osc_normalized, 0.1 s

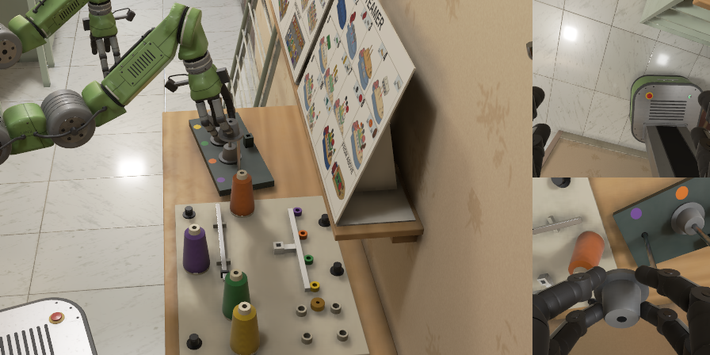R 581 -204 201, 27 -15 -95, 47 89 -1, 24, tips 18 -20 147, 18 20 147, -18 22 147, -18 -23 147. L 427 309 127, 0 0 -100, 0 -100 0, 126, tips 18 74 147, 18 -74 147, -18 -74 147, -18 74 147. Base. Camera 123 -1537 1144, 31 73 -61, 92 -38 1

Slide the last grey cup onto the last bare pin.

[0.043, 0.038, 0.016, -0.001, -0.010, 0.072, 0.62, 0.000, 0.000, 0.000, 0.000, 0.000, 0.000, 0.000, -0.006, 0.000, 0.000, 0.000, 0.000, 0.000, 0.000, 0.000, 0.000, 0.000, 0.000, -1.00, 0.000, 0.000, 0.000, 0.000, 0.000, 0.000, 0.000, 0.000, 0.000, 0.000, 0.000, 0.000, 0.000, 0.000, 0.000]
